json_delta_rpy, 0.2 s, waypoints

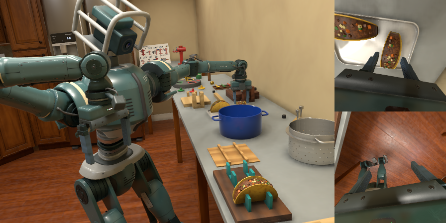R 320 -302 258, 0 -1 -100, 0 -100 1, 110. L 167 784 70, 1 0 -100, 80 60 0, 60. Base. Camera 860 -709 543, -61 73 -29, 78 62 -10

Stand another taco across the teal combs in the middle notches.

{"right": {"position": {"x": 0.0, "y": -0.1, "z": 0.0}}, "left": {"position": {"x": 0.0, "y": 0.0, "z": -11.0}, "rotation": {"roll": 0.1, "pitch": 0.0, "yaw": -0.1}}}
